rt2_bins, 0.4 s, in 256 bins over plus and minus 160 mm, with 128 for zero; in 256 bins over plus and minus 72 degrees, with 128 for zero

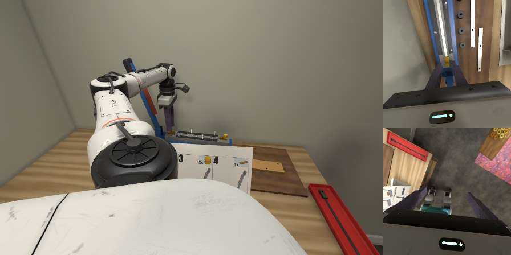R 435 -72 460, 0 0 -100, 0 -100 0, 128. L 112 796 136, 0 0 -100, -35 -94 0, 32. Base. Head 80 32. Camera 86 88 567, 15 83 -53, 98 -18 0

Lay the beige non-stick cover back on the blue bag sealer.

0 128 128 128 128 128 128 0 191 92 136 128 128 128 105 128 128 128 128 128
